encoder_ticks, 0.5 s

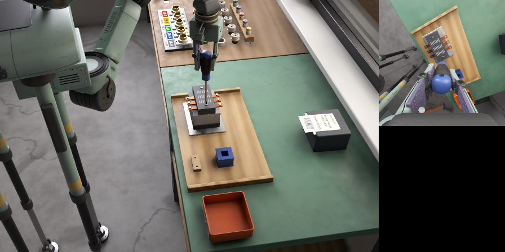R joints -50 124 57 104 47 108 54, 565 -106 273, 0 0 -100, 81 -58 0, 31. Torso joints 600. Base. Camera 219 -1094 1012, 20 69 -69, 96 -30 -1
1476,3461,2695,3230,2580,3276,2666,31,600,0,0,2048

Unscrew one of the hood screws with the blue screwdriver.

1476,3468,2706,3229,2578,3264,1873,22,600,0,0,2048
